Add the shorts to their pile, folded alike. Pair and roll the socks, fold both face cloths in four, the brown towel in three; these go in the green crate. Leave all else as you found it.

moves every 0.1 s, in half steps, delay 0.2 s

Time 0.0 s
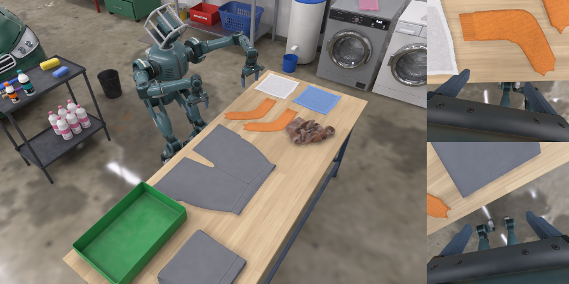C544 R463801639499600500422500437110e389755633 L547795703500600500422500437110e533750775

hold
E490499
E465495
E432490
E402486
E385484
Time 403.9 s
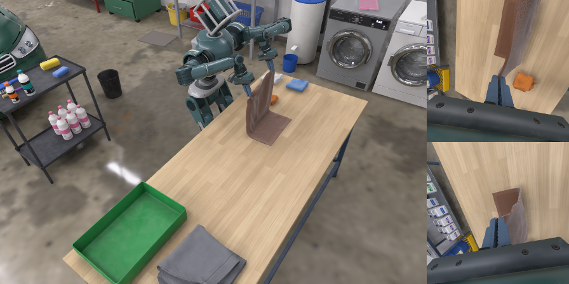C544 R537763621532592476426540554004e453710598 L576756672532592477426540554003e602718745

R481524512505500506500 L481524512505500506500
R483524510505500506500 L482522513505500506500
R484522512505500506500 L484520512505500506500
R487518512504500505500 L486518511504500505500
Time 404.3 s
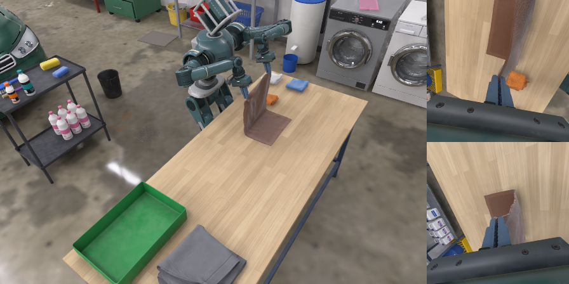C544 R533768624528594480425534556004e453712597 L572762675528594480424534556003e603721745

R492510506 L490512507502500503500
hold
R500500500
hold
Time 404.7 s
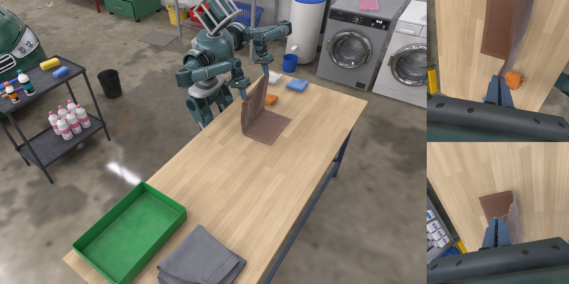C544 R531771625525595481424531557004e453714597 L570765677525595482423531556003e603722745

hold
hold
hold
hold
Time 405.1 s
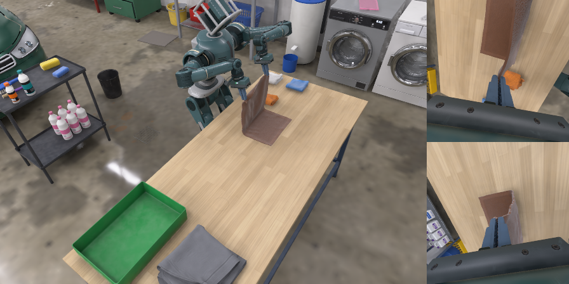C544 R531771626525595481424531557004e453714597 L570765677525595482423531556003e603722745

hold
hold
hold
hold
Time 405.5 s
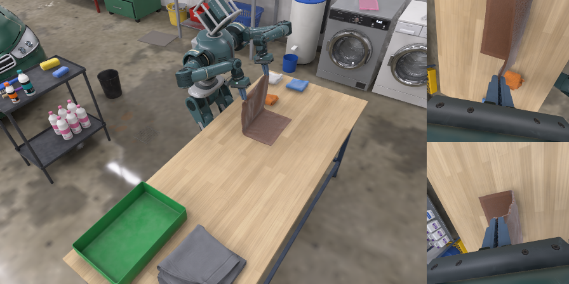C544 R531771625525595481424531556004e453714597 L570765677525595482423531556003e603722745

hold
hold
hold
hold
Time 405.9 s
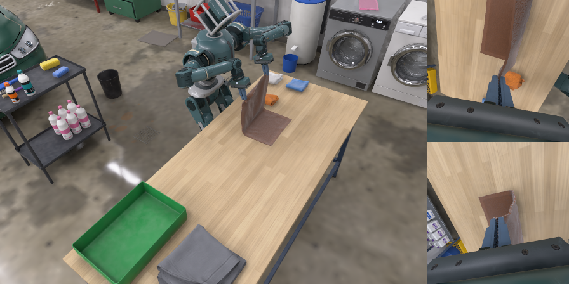C544 R531771625525595481424531556004e453714597 L570765677525595482423531556003e603722745

hold
R494508505502500503500 L495508504502500503500
R487516510505500506500 L489514508505500506500
R486520511506500508500 L486518511506500508500
R484520512507500510500 L484520512506500508500
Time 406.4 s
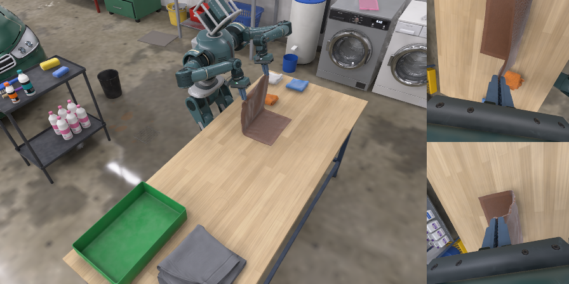C544 R530772626525595482423530557004e453714597 L569765677524595483423530556003e603723744

R482522513507500510500e503498500 L484522515507500510500
R482522513507500510500 L484522515506500511500
R482524513507500510500 L482524513506500511500
R481526514508500511500 L481526514507502510500
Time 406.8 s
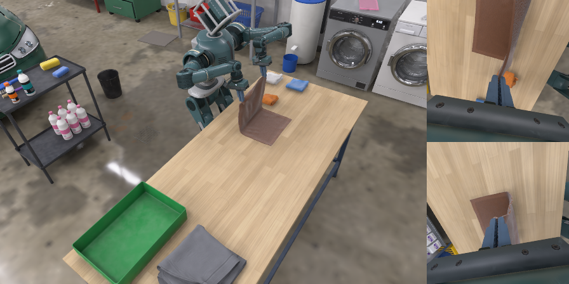C544 R527776628518597487422523558004e453715596 L566769680518597487421522558003e604725744

R479528516510500513500 L481526514508502511500
R479528516508500511500 L481526514508500511500
R482528516508500511500 L481528514510500513500
R481528514510500513500 L479530516510500513500
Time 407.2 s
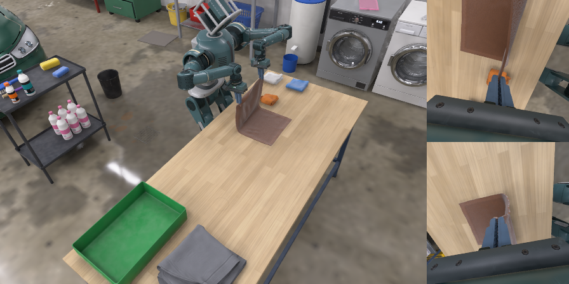C544 R523782631510599492420513559004e454716596 L562775683511599492420513559003e604729745

R479530516510500513500 L481530514510500513500
R479532516510500513500 L479530516508500511500
R478532517510500513500 L478530517508500511500e501514502
R476532518508500511500 L476532518510500513500
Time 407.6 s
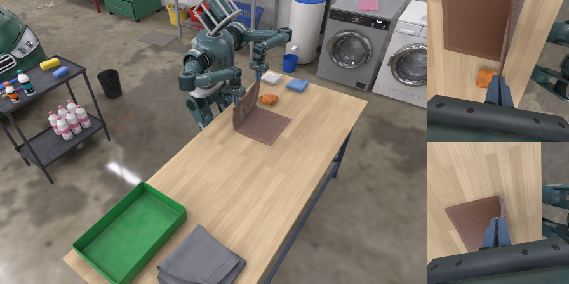C544 R518788635502600499420502560004e455719595 L558781686502600499420502559003e605734744

R474534519508500511500 L476532518510500513500
R476536518510500513500 L474532519510500513500
R476536518510500513500e513508498 L476532518508500511500
R478534517510500513500 L478534517507500512500
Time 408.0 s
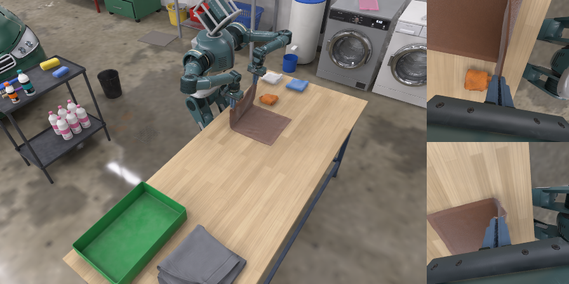C544 R513795639493600505420491559004e457722594 L553788690493600505420491559003e605738744

R481532514508500511500 L481534514508500514500
R486532511510500513500 L486532511510500513500
R492530506510500513500 L492532506510500513500
R495528504510500513500 L497532502510500513500
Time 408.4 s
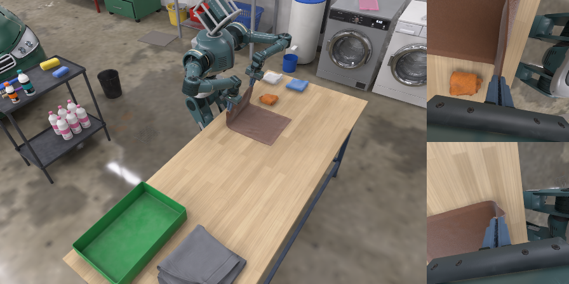C544 R508803642484598512421480558004e460724594 L548796694484598511421480558003e605744745

R502526499511500514500 L505532496511500514500
R508524494512500516500 L511530492512500516500
R511522492513500518500 L516530488513500518500
R513520490512500516500 L519528486512500516500
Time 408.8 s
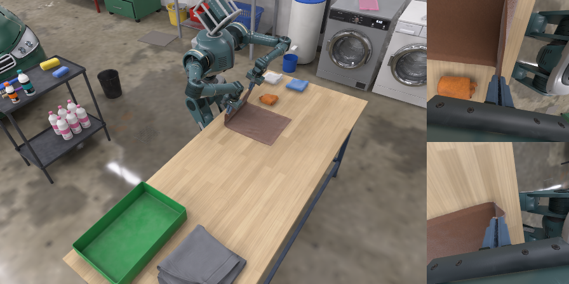C544 R507809643474595519424468556004e464728593 L547803694474595519424468556003e604750746

R513520490511500514500 L519526486511500514500
R514522489510500513500 L516526485510500513500
R516522488508500511500 L516524485508500511500
R516522488508500511500 L518524487508500511500
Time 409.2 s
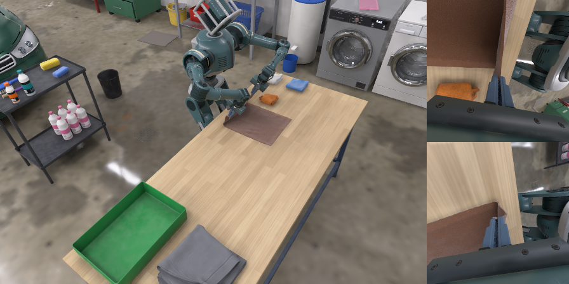C544 R510814641463589527429454553004e471732593 L551809691463589527429454553003e603755744

R518520487508500511500 L519522486507500510500
R519520486507500510500 L519520486507502510500
R519520486507500510500 L518518487507500510500
R519518486506500508500 L518518487506500508500
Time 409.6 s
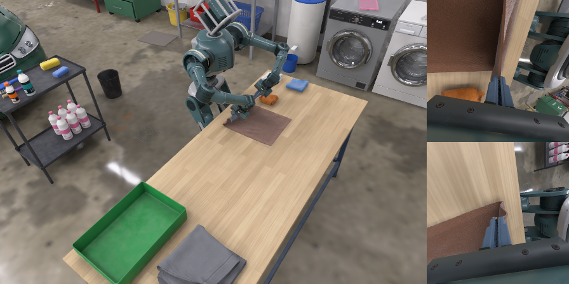C544 R514819639455583533433444549004e478736594 L555814688455583533433445549003e601759742

R518516487506500508500 L518516487506500508500
R516516488506500508500 L514514489506500508500
R510510493 L508508494
hold
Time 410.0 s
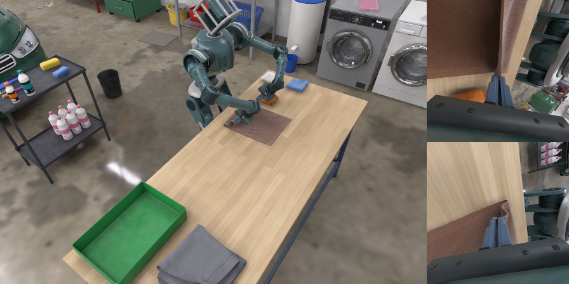C544 R518823636450578537437438547004e484740596 L559818685450578537437438547003e599762738

hold
hold
L502500499
hold
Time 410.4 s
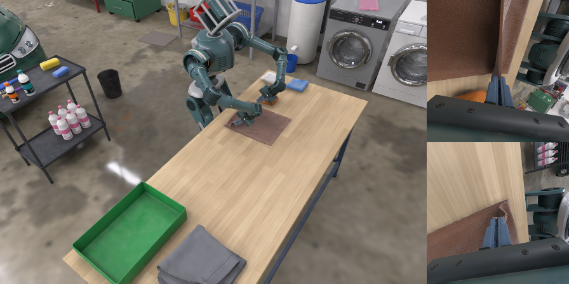C544 R519824635448577538438436546004e485742596 L560819685449577538438436546003e599763737

R502502496501500502500 L503502498501500502500
R505504494502500503500 L505506496502500503500
R508506494504500505500 L506510495504500505500
R508506494504500505500 L508512494505500506500
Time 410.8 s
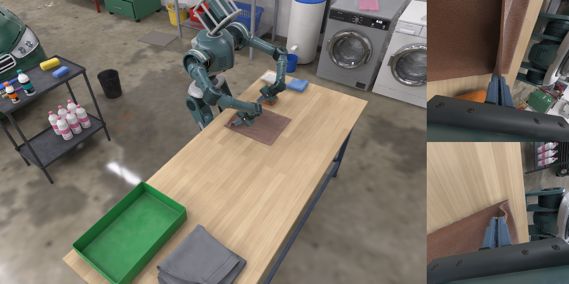C544 R519824634448576538439436546004e486742596 L560819684448577538438436546003e599763737

R507508492504500505500 L510512493505500506500
R508510491505500506500 L511514492504500505500
R511512492505500506500 L513516490504500505500
R511512492505500506500 L513516490505500506500
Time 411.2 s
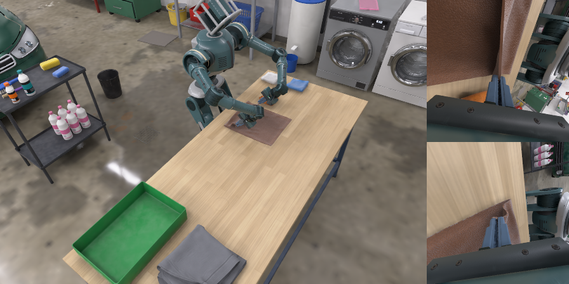C544 R521825633446574540441432544004e488744597 L562821683445573540441432544003e597764734

R511512492504500505500 L513518490505500506500
R510510490502500503500 L511518492504500505500
R510512490502500503500 L511518492
R511512492502500503500 L511518492501500502500
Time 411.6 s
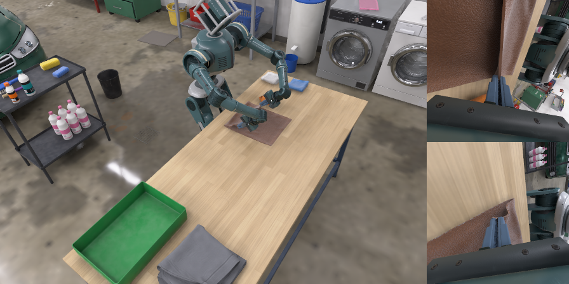C544 R523828631443570543444428542004e492747600 L565825681442570542444428541003e594767730

R510510493 L511518492
R510510493501500502500 L510516493501500502500
R508508494500500503500 L508514494501500502500
R508508497 L506512495501500502500
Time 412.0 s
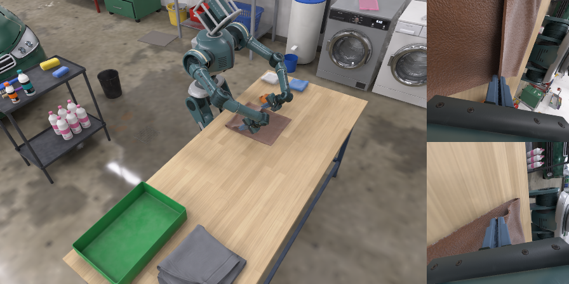C544 R525830629441568544445427540004e495750601 L567829679441568543445427540003e592768727

R503504498501500502500
L502502499
hold
L500500500
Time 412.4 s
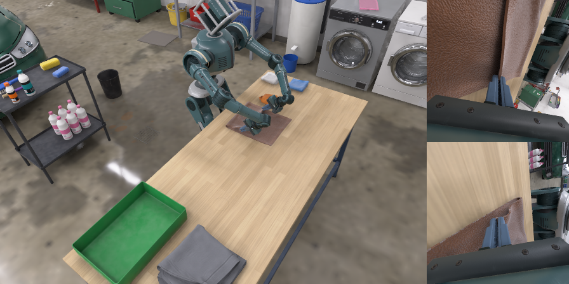C544 R527832628440567544446426540004e497752603 L569831678440567544446426540003e590769724

R500500500500500500510 L500500500501500502510
R498500501500500500504 L498498501500500500505
R495498504499500498504e500488497 L497498502500500500506
R494496505e496488495 L497496502
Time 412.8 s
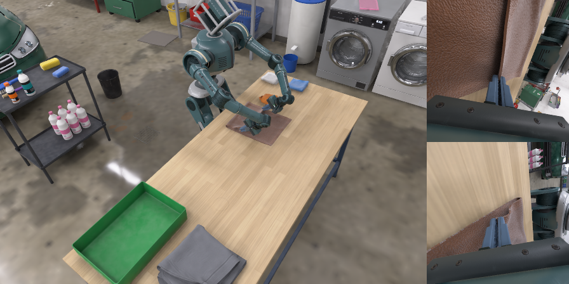C544 R527832628440567544446426540007e497752603 L569831678440567544446426540005e590769724

R495496504499500498510 L497496502500500500506
L497496502
R500496500499500498504 L498496501499500498504e507490502
R500496500 L500496500
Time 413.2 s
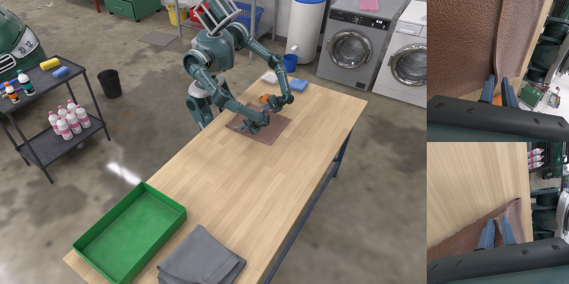C544 R526831629441568544446426540017e497750602 L568830679440567544446426540017e590769725

R502496499 L502496499
R505496496 L505496496
R511496494499498498504 L510496493499500498504
R514496489 L513496490
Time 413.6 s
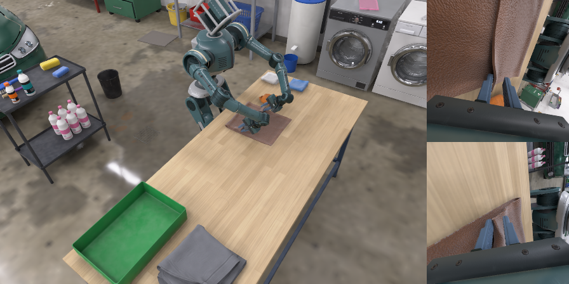C544 R526831629441568543445427541021e496750602 L568830679441568543445427540021e591768725

R518496487499500498500 L514496489
R518496487 L516496488
R518496487499500498504 L516496488499500498504
R516496488498500497500 L513496490496502495500
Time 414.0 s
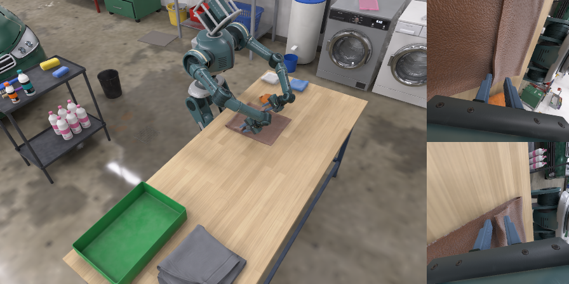C544 R529830627442569542444428541025e498749602 L570829677441568543445427541025e590767723

R514494489494500492500 L511494492494500492500
R516490491493500490500 L511492492493500490500
R516488491493500490500 L511490492493500490500
R516488491493500490500 L511488492493500490500
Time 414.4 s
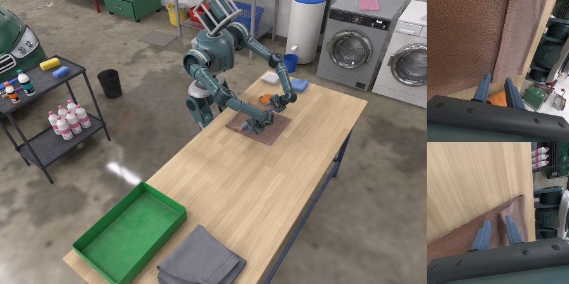C544 R533829624445573540441432543029e499748603 L574827674444572541442431543029e591765722

R514488492493500490504 L510488493493500490504
R514486492493500490500 L510486493493500490500
R511488492494500492500 L510488493494500492500
R508492494496500495500 L506492495496500495500
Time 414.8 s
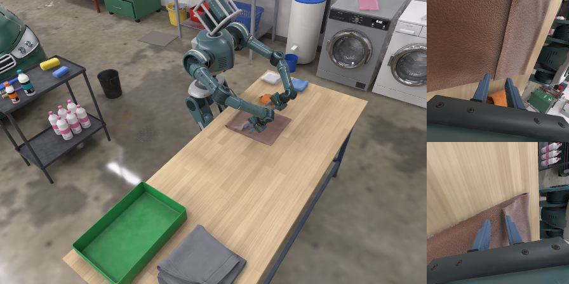C544 R535826622449578537437437546030e498745602 L576825673449577538438437546033e593763724

hold
hold
hold
hold
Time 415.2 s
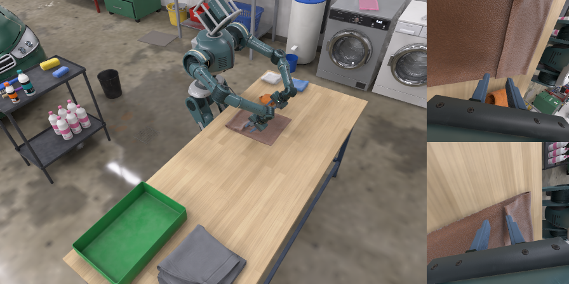C544 R537824621453581535435441548033e497743601 L577823672452580535436441548033e594761725

hold
R512494493495500494500 L510494493495500494500
R525488484490500487500 L520488483490498487500
R536486478488500484500 L529486476487498482500
R541488474487500482500 L532488473486500481500
R546490471486502478500e504478502 L537490470484500479500e506472495
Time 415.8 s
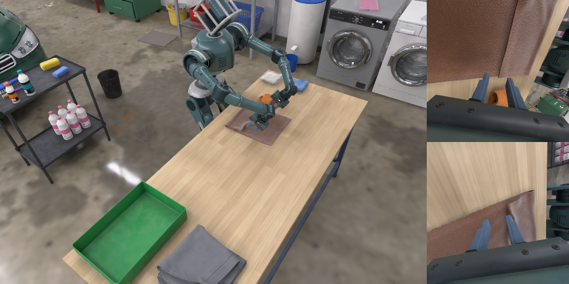C544 R542823618459586530431449551033e497741601 L581822669459586530431449551033e595759725

R547492470483502478500 L540494467483500478500
R550496467483500478500 L542496463483500478500
R552500466483500478500 L542500463483500478500
R552504466484500479500 L544506462484498479500
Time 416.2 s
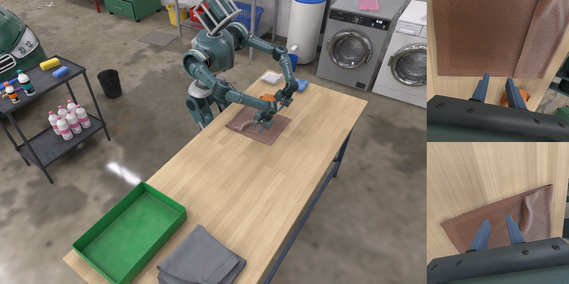C544 R551821613472594521425465556033e498738602 L588820663472594521425465556033e596755725

R550508467486500481500 L545510464484498479500
R549514468486500481500 L544514465486500481500
R544516472487500482500 L540516467487500482500
R539516476488500484500 L534518469489500486500
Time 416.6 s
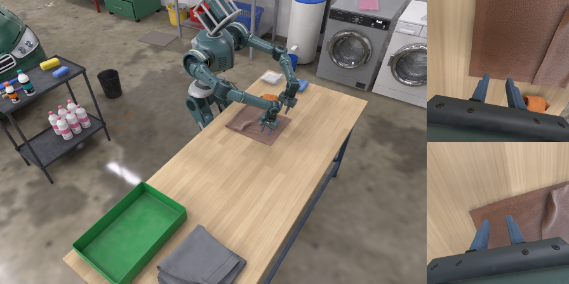C544 R562822605486599510421483559033e500737603 L598821655487599509420484558033e595753723

R533516478490500487500 L529516476490500487500
R519510486494500492500 L518510487
L506504495498500497500
hold
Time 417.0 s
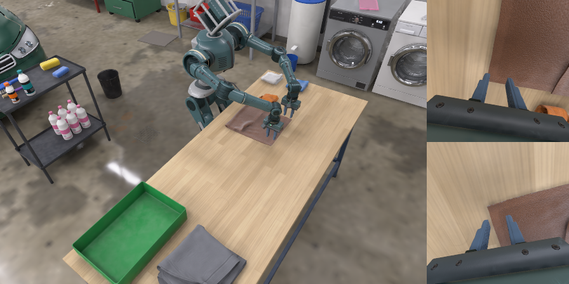C544 R570826600497600502420496559033e503740605 L605825649497600502419496559033e593754720

R500500500
R498500501
R492498506
R483494510
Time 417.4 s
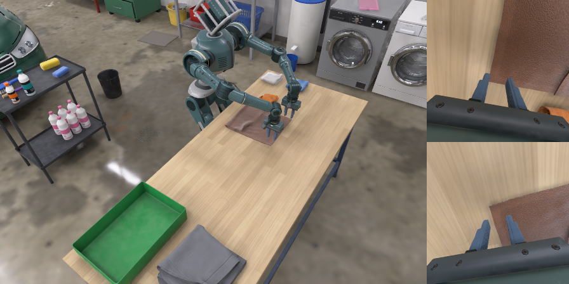C544 R570826600497600502420497559033e503740605 L605825649497600502419497559033e593754720

R476490515
R473490518
R472492519499500498500
R470492520
